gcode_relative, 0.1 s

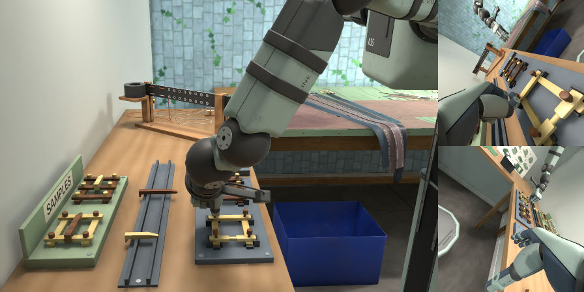R 328 -207 68, -1 0 -100, 36 93 -1, 81, tips 13 -10 103, 18 89 104, 3 90 105, -11 90 102. L 480 230 34, 11 -15 -98, -7 99 -16, 0, tips 29 -54 86, 17 -35 54, 4 -34 54, -8 -32 49. Base. Camera 440 859 399, 3 -94 -34, -100 -3 1

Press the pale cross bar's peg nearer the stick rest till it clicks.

T2 G91 G1 X1.0 Y0.9 Z-1.4
